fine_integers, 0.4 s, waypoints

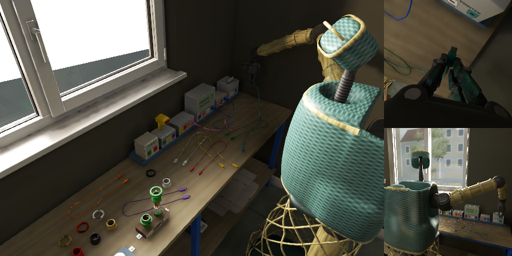R 761 -682 189, -2 1 -100, 19 -98 -1, 15. Camera -109 1064 1162, 52 -62 -59, -77 -64 1
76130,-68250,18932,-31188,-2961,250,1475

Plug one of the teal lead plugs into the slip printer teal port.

80597,-69996,9268,-31406,-730,148,0
